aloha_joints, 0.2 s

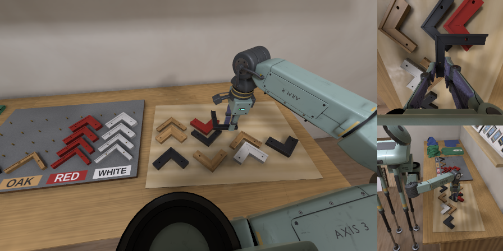R joints 93 104 -80 118 -73 92 -57, 579 -225 89, 0 -1 -100, 99 -13 0, 18. Torso joints 621. Base. Head -8 50. Camera 232 -11 526, 64 -9 -77, -14 -99 0
[1.630, 1.818, -1.399, 2.056, -1.282, 1.606, -0.989, 0.15, 0.621, 0.000, 0.000, 0.000, -0.141, 0.872]

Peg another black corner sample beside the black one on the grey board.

[1.541, 1.849, -1.383, 2.148, -1.239, 1.569, -0.591, 0.09, 0.621, 0.000, 0.000, 0.000, -0.139, 0.871]
